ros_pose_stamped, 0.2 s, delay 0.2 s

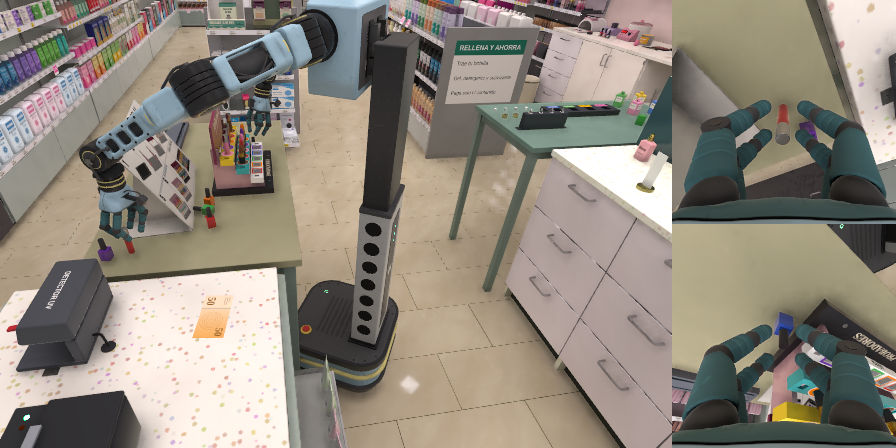R 460 -162 988, 12 23 -97, -88 47 0, 23, tips 18 -20 131, 19 20 131, -19 20 131, -19 -20 131. L 445 543 980, 0 0 -100, 1 100 0, 26, tips 18 21 131, 19 -21 131, -19 -22 131, -19 21 131. Base. Camera -334 1146 1610, 26 -77 -58, -94 -34 3
right_pose: {position: {x: 0.4599, y: -0.1619, z: 0.9881}, orientation: {x: -0.511, y: 0.850, z: 0.066, w: 0.111}}
right_gripper: {position: 0.0235}
right_thumb: {thumb_x: 0.0185, thumb_y: -0.0197, thumb_z: 0.1311}
right_index: {index_x: 0.0186, index_y: 0.0200, index_z: 0.1312}
right_middle: {middle_x: -0.0186, middle_y: 0.0203, middle_z: 0.1313}
right_ring: {ring_x: -0.0186, ring_y: -0.0201, ring_z: 0.1314}
left_pose: {position: {x: 0.4448, y: 0.5433, z: 0.9796}, orientation: {x: 0.003, y: 1.000, z: -0.002, w: 0.000}}
left_gripper: {position: 0.0262}
left_thumb: {thumb_x: 0.0184, thumb_y: 0.0214, thumb_z: 0.1314}
left_index: {index_x: 0.0186, index_y: -0.0210, index_z: 0.1313}
left_middle: {middle_x: -0.0186, middle_y: -0.0215, middle_z: 0.1309}
left_ring: {ring_x: -0.0186, ring_y: 0.0213, ring_z: 0.1309}
base: {forward: 0.0000, left: 0.0000, turn_left: 0.000}

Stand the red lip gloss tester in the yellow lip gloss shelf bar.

right_pose: {position: {x: 0.4597, y: -0.1620, z: 0.9883}, orientation: {x: -0.511, y: 0.850, z: 0.067, w: 0.111}}
right_thumb: {thumb_x: 0.0185, thumb_y: -0.0195, thumb_z: 0.1311}
right_index: {index_x: 0.0186, index_y: 0.0196, index_z: 0.1314}
right_middle: {middle_x: -0.0186, middle_y: 0.0197, middle_z: 0.1311}
right_ring: {ring_x: -0.0186, ring_y: -0.0196, ring_z: 0.1312}
left_pose: {position: {x: 0.4445, y: 0.5430, z: 0.9764}, orientation: {x: 0.003, y: 1.000, z: -0.001, w: 0.001}}
left_gripper: {position: 0.0071}
left_thumb: {thumb_x: 0.0184, thumb_y: 0.0107, thumb_z: 0.1314}
left_index: {index_x: 0.0186, index_y: -0.0109, index_z: 0.1313}
left_middle: {middle_x: -0.0186, middle_y: -0.0131, middle_z: 0.1309}
left_ring: {ring_x: -0.0186, ring_y: 0.0129, ring_z: 0.1309}
